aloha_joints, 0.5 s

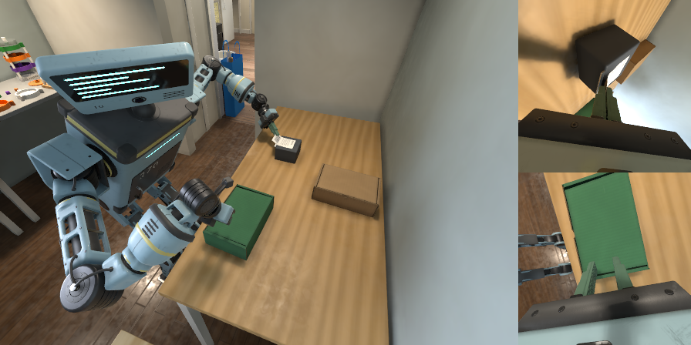R joints 100 38 -56 112 -88 93 -21, 471 -103 150, -2 41 -91, 100 2 -1, 30. L joints 91 112 -89 110 -6 32 10, 408 507 98, 72 -51 -47, 57 5 82, 0. Torso joints 345. Base. Camera 778 -484 780, -32 67 -67, 90 43 1
[1.595, 1.957, -1.559, 1.924, -0.098, 0.567, 0.182, 0.00, 1.754, 0.662, -0.976, 1.960, -1.541, 1.615, -0.369, 0.27, 0.345, 0.000, 0.000, 0.000]

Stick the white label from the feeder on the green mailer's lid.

[1.492, 2.012, -1.303, 2.032, -0.233, 0.597, 0.417, 0.00, 1.753, 0.661, -0.977, 1.958, -1.543, 1.614, -0.371, 0.27, 0.345, 0.000, 0.000, 0.000]
